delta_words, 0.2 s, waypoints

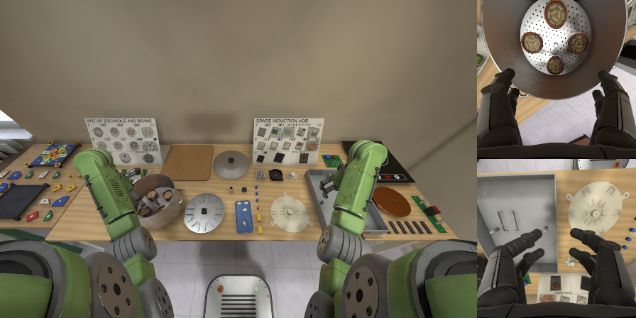R 412 627 344, 0 100 0, -100 0 0, 43, tips 18 -30 146, 18 30 146, -18 30 146, -18 -30 146. L -460 642 324, 0 100 0, 70 0 -71, 126, tips 19 73 147, 18 -74 147, -18 -73 147, -18 73 147. Base. Head 0 49. Camera 829, 0 76 65, 100 0 0

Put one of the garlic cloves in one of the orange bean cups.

R right 0 open 1t500500500i500501500m500501500r500500500 L right 27 down 1 away 1 cw 3 close 17t500488500i500512500m500511500r500489500 B500500500 E499500
